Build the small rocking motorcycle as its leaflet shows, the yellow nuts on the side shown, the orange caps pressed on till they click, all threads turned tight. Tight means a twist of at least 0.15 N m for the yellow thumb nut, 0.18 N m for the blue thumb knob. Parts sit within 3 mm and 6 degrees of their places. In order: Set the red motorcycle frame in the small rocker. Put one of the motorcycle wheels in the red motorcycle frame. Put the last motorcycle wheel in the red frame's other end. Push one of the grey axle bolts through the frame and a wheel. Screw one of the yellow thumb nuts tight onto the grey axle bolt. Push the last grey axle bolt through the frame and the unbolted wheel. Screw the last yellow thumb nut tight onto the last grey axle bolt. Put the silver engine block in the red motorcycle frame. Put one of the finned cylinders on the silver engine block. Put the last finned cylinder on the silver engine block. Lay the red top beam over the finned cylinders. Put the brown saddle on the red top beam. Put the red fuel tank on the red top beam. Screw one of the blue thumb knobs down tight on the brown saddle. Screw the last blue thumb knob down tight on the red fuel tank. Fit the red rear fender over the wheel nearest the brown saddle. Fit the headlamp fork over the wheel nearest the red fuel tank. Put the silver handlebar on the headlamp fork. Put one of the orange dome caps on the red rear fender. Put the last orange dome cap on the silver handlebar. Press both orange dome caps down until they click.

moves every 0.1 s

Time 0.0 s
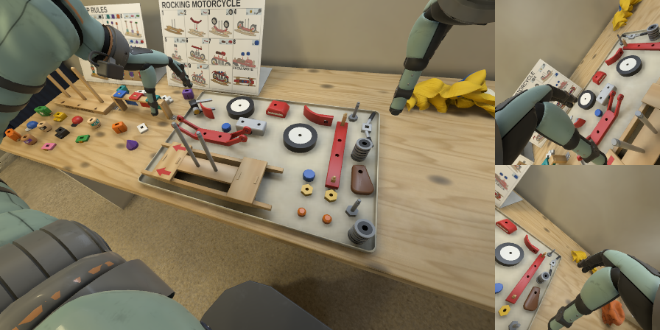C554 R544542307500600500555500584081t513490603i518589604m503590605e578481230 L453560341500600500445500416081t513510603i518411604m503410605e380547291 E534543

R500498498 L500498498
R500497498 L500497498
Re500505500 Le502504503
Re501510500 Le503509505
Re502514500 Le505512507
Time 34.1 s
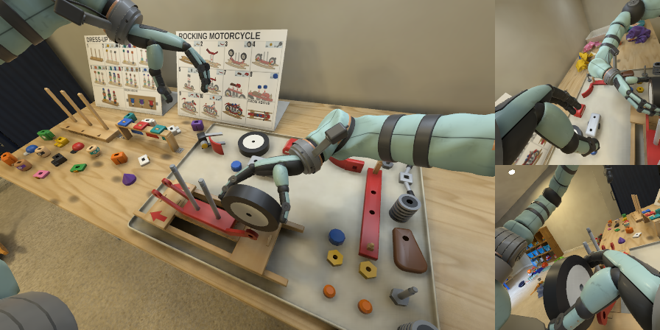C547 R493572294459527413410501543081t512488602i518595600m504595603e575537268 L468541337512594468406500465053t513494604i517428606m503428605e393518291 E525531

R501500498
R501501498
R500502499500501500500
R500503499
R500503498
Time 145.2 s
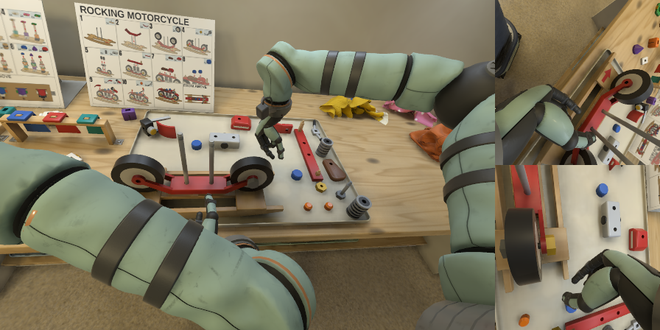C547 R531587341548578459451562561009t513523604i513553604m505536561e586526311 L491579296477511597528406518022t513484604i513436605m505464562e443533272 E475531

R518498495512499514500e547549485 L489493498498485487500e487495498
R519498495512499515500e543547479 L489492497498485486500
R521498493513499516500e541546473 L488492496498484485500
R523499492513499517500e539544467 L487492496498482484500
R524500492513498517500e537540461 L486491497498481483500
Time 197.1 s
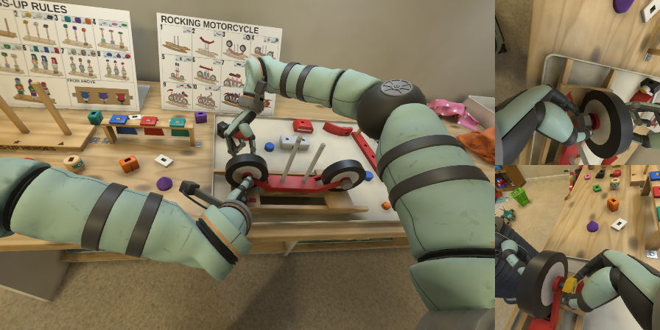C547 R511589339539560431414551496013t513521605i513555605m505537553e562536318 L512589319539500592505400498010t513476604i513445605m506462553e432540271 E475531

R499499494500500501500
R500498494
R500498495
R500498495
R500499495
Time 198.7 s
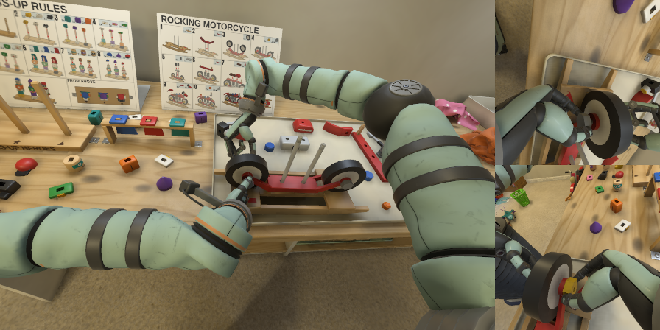C547 R511589337539561431414550496013t512521605i513555605m505537553e564536318 L512589319539501592505400499010t513476604i513445605m506462553e428564268 E475531

Le501528492
Lt502487496
hold
hold
hold
Re490491500
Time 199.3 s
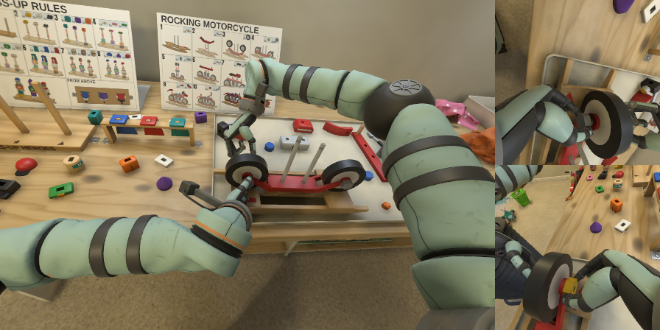C547 R511589337539561431414550496013t512521605i513555605m505537553e564536318 L512589319539501592505400498010t513476604i513445605m506462553e429571266 E475531

Re485482499
Re484483499
Re484485498
R500498498500500500500e482485497
Re480487497
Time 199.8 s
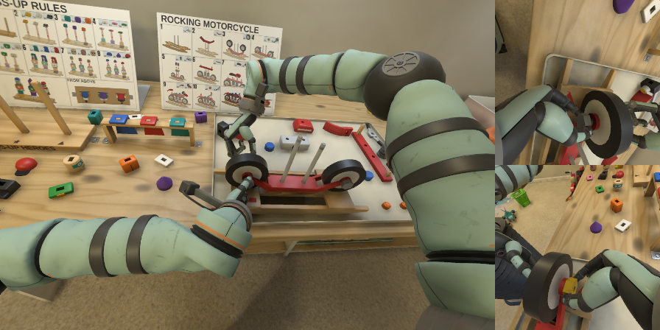C547 R511589336539560430414550496013t512521605i513555605m505537553e557525316 L512589319539500592505400498010t513476604i513445605m506462553e429571266 E475531

Re480488496
hold
hold
hold
R500499498t504520494i503483494 Lt503483495i502516495
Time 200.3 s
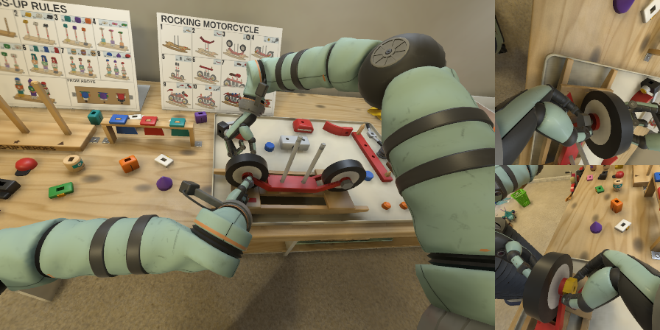C547 R511589337539560430414550496013t512521605i513555605m505537553e553521315 L512589319539501592505400498010t513476604i513445605m506462553e429571266 E475531

Rt505529489i505474489 Lt504474489i504526489m500500501e501512496
Rt506533486i506471486 Lt504470487i505529487e503522492
R499498498500500498500t505533486i506470486 L500498499500500502500i505529486e505519493
R499499498501500492500 L500497500500500510500e509503501
R499500497501500485500e483507501 L500497500500500519500m500500499
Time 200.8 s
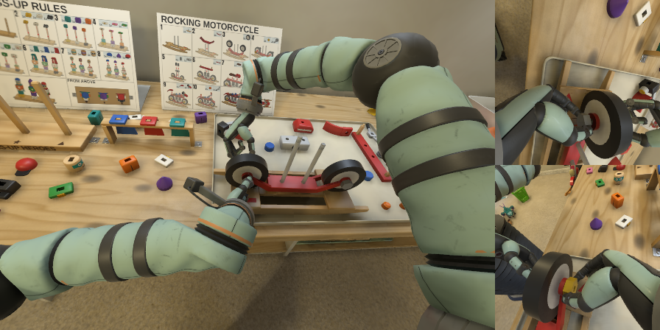C547 R511589337544557431418558496011t512522604i513555605m505537553e551521315 L512589319539505592516401499009t514475604i513446605m506463553e432577264 E475531

R498500497501500478500e478513502 L500497499500500528500
R498501498501500474500e473518501 L500496499499500534500
R497502498502500473500e468520500 L501496500498499536500
R498502497502500472500e468524499 L501496500498499536500
R499502497501499471500e466529497 L501496499499500536500e533473507
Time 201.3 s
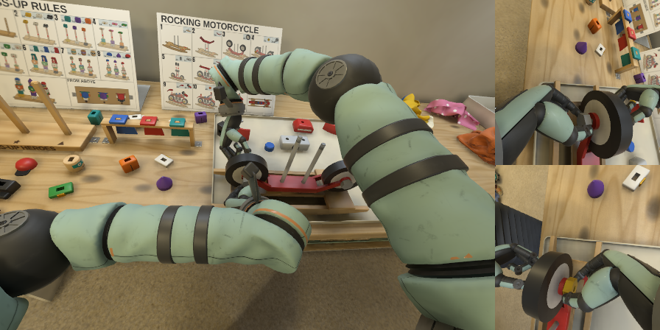C547 R511589337566531431455590497011t512522605i513555605m505537553e538529315 L512589319528530591572430501009t515475604i513446605m506463552e446565271 E475531

R499502497501499473500 L502496499499500534500e533461507
R499502497501500478500e468527492 L501496499499499528500e529465504
R499500496502500484500 L500496499499499520500e520485500
R500500496 L500497499499500510500e509499499
L500498499500500503500
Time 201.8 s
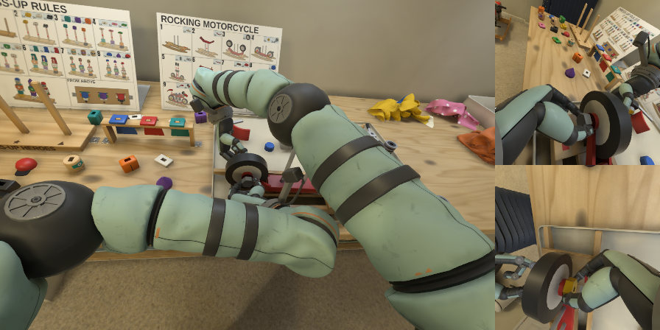C547 R510590337572512432483599499011t512522605i513554605m505537553e525539312 L512589319514539591593462502009t515475604i513446605m506463552e459552272 E475531

hold
R501499497500500499500
hold
hold
R501498496t504522493i504480492 L499498498
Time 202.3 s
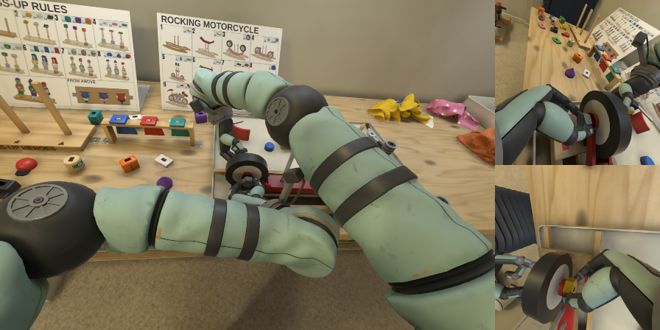C547 R510590337572511432484599499011t512522605i513554605m505537553e524539312 L512589319514539591593462502009t515475604i513446605m506463552e460552272 E475531

R501498495500500501500t501505499i501495499 L499498497e498496501
Rt500499500i499500500 Lt501470487e499496501
R501498496500500502500t500499500i499501500 L499498499500500499500
R501497496500500509500t500499500i499502500 L498498499500500493500e492500501
R502496496499500518500t500498500i500502500 L498499498501500487500
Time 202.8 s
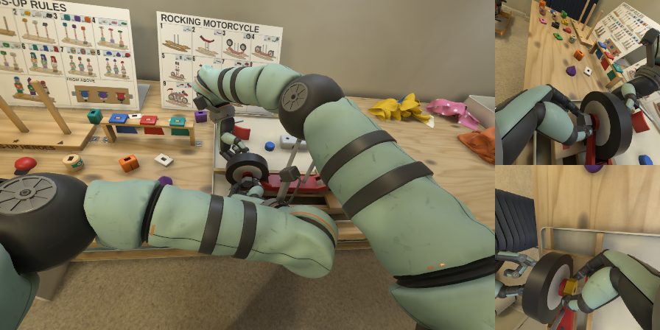C547 R511589336571518432473596498016t511519605i513557606m505537553e529536313 L512588319517538591590456502009t513475604i513446605m506463552e458550272 E475531

R502495497499500528500t501494500i500507500m500499502e546490512 L499499498501500480500
R502494498499500536500t501493499i500508499m500500505 L499499498501500474500
R503493498499501539500i500505500m500499506 L498500499501500473500
R503494498498501539500t500499500m500499506 L498500499501500473500
R504494499498501540500t500501500m500500505 L499500498502500472500
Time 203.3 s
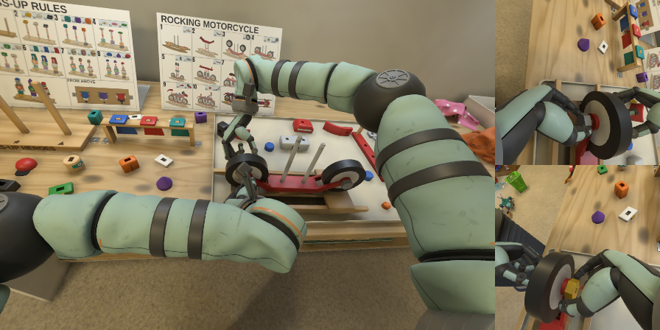C547 R511589336544558431418557495025t512512604i512564605m505536560e558533318 L512589319532524592558419501009t513475604i513446605m506463552e444559272 E475531

R505496499497501540500t500502500 L498500498502500472500
R505497499497501540500 L499500498502501473500
R505498499498501539500t500501500 L499500499502501473500
R506498499498500539500 L499500499501500473500
R506499498497500538500 L499500498501500473500
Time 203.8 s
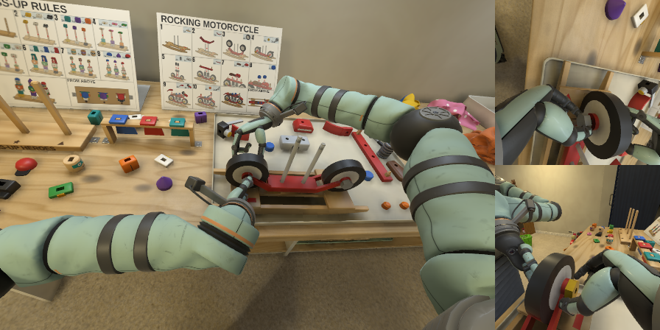C547 R512588336494570429401486494023t513514604i513564606m505537562e580544315 L512589319539503592509400499009t513475604i513446605m506463552e431571267 E475531

R504501498498501532500 L499500498502501477500
R503501499498501524500 L499499498502501484500
R502500499499500514500 L500499498501500492500
L500499499500500497500
hold
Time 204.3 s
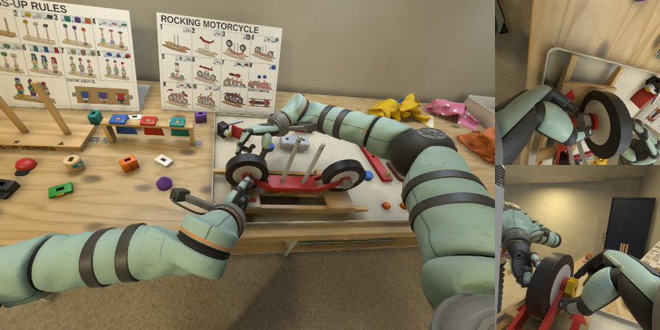C547 R512588336473564428410457495023t513514604i513564606m505537562e585552313 L512589319539493592488401498009t513475604i513446605m506463552e425578262 E475531

hold
Le500504498
Le503512495
Le505519492
Rt500503500i500496500 Le506520491
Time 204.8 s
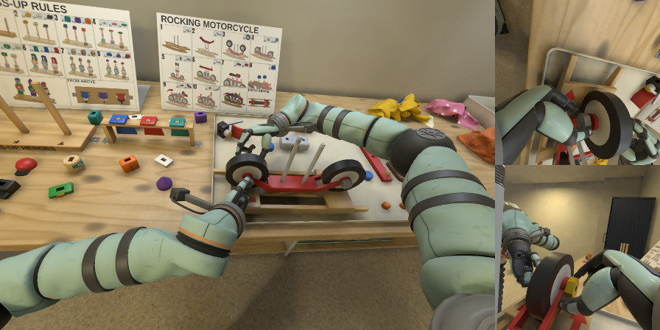C547 R512588336473564428410457495023t512514604i513564606m505537562e585552314 L512590319539493592488401498009t513475604i513446605m506463552e427583260 E475531

R499499498499500499500t500505500i500494500
Ri500494500
Rt500504500i500494500
R499498499t500504500i500494500
Rt500504500i500499499
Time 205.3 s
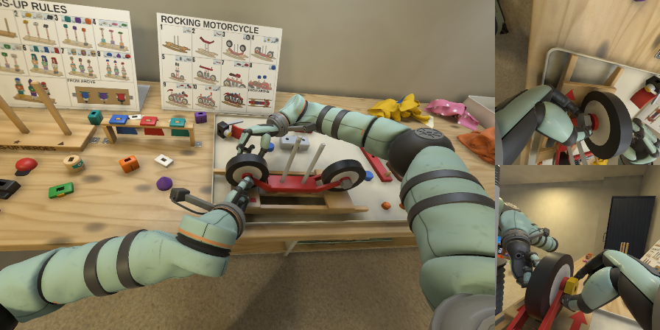C547 R512588336474563427409458496015t512520604i512557606m505537562e584552314 L512590319539493592488401498009t513475604i513446605m506463552e428585259 E475531

R499498498500500498500t500501500i500500499 L499498498501500502500
R498498498500500490500t501511497i502485496m500500499 L499498498500500508500
R497498498501500480500t502522493i504474491m500500497 L500497499499500514500
R496498498502500471500t504531487i506467485 L500497499499500520500
R496498498502499464500i506469485m500500497 L499497499499499525500e518482514
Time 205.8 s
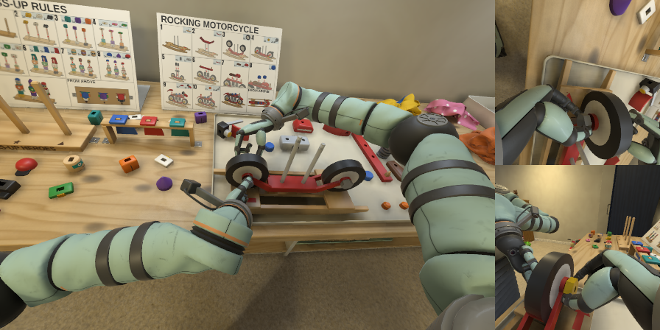C547 R512589336498569428400492495012t512521604i513555605m506537559e581546315 L512590319539504592514401498009t513475604i513446605m506463552e431580263 E475531

R495498498502499461500m500500497 L500496499499499528500
R495499499503500461500 L500496500499500528500
R495499499503499461500m500500497e455479506 L500496500499500527500
R495500498503499461500e449482504 L500497499499500527500
R495500498503499461500 L500497498499499528500
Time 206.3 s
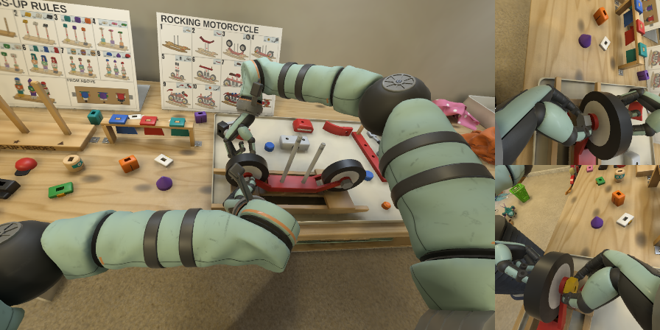C547 R511589336547554430422562496011t513522604i513555605m506537555e561534318 L512589319532525592562422500009t513475604i513446605m506463552e443570269 E475531

R496501498502499461500m500500498 L501497498499499528500e525476508
R497502498502499460500 L502497498499500527500t504470486e525461509
R497503497502498462500 L501497498499500526500e526455507
R498502497502498469500m500501499 L500496499499499522500
R498501497502499478500 L500496498499499516500e515492499
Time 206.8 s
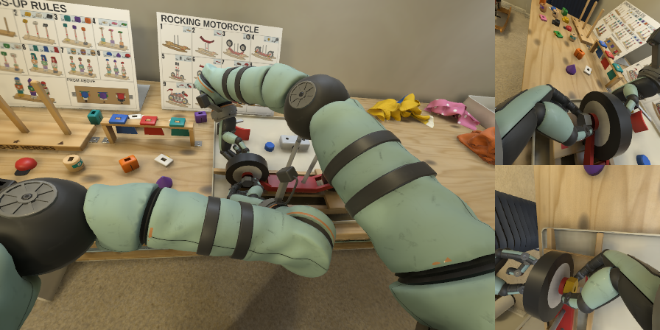C547 R511589336571517431474596498012t513522604i513555605m506537554e531536314 L512589319517537591590456502009t514475604i513446605m506463552e458552272 E475531

R498500497501499489500 L500497498499500508500
R499499496
hold
hold
R501499495t502522492i504477491 L500498496
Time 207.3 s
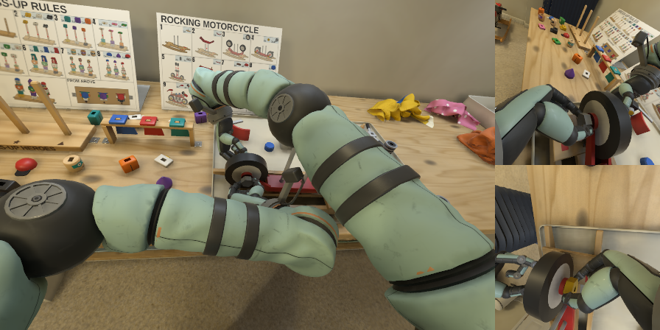C547 R510589337573511432484599499012t513522604i513555605m506538553e525539312 L512589320514539591593463502009t514475604i513446605m506463552e459552272 E475531

Rt500507499i501493499 L500499495499501499500e498497501
R501499495t500499500i499500500 Le498497501
R501499496499500503500t499498500i498501500 L499498498500500498500
R502498496499500510500t499498499i499501499 L499498498501500493500e492500501
R502497496499500519500t500498499i500502499 L499499498501500487500
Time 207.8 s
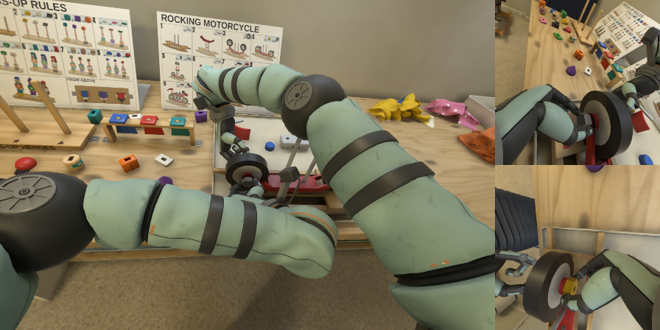C547 R511589336571518432474596498016t513519604i513557605m506538553e530536314 L512589319517538591590456501009t514475604i513446605m506463552e459549272 E475531

R502495497498500529500t500495500i500506500m500499502 L499499498501500480500
R502494497498501536500i500507500m500499505 L498499498501500474500
R503494498498501539500i500505500m500499506 L498500499501500472500
R503495498498501540500m500499506 L498500499501500472500
R504495498498501540500m500500505 L498500498501500473500
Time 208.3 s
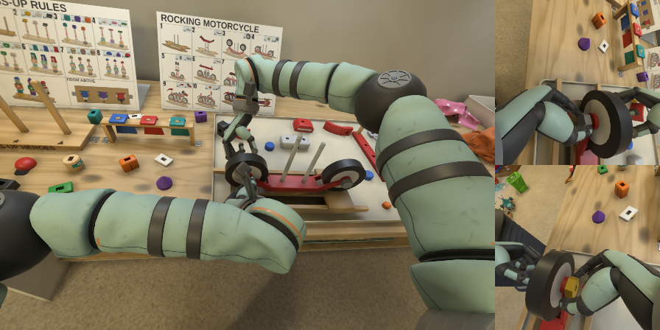C547 R511588335544557431418557495023t513514604i513564605m506536560e559533318 L512589319533524591558418501009t514475604i513446605m506463552e444558272 E475531

R504496499497501540500 L499500498501500473500
R505497499497501540500 L499500499502500473500
R505498499497501540500 L498500499502500472500
R505498498497501540500 L499500498501500472500
R505499498498501539500 L499500498501500473500
